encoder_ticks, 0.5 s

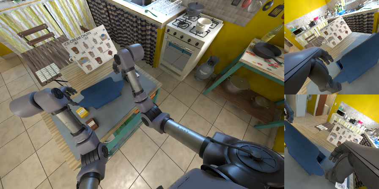R joints 46 -14 89 4 -100 -6, 644 -120 275, -3 15 -99, 95 30 1, 36, tips 15 22 124, 23 72 125, 5 73 125, -13 73 122, -34 73 109. L joints 41 -9 98 1 -101 6, 622 178 264, -1 -19 -98, -100 3 0, 69, tips 15 -4 124, 24 -88 125, 5 -89 125, -15 -89 121, -37 -88 109. Torso joints 526. Base. Camera 215 -33 760, 41 -24 -88, -51 -86 0
2576,1894,3059,2095,914,1980,36,15,22,124,23,72,125,5,73,125,-13,73,122,-34,73,109,2511,1948,3160,2061,898,2116,69,15,-4,124,24,-88,125,5,-89,125,-15,-89,121,-37,-88,109,526,0,0,2048

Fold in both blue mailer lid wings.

2584,1894,3060,2095,905,1983,36,15,22,124,23,72,125,5,73,125,-14,73,122,-34,73,109,2520,1947,3162,2060,887,2118,69,15,-4,124,24,-88,125,5,-89,125,-14,-88,121,-36,-89,110,490,0,0,2048
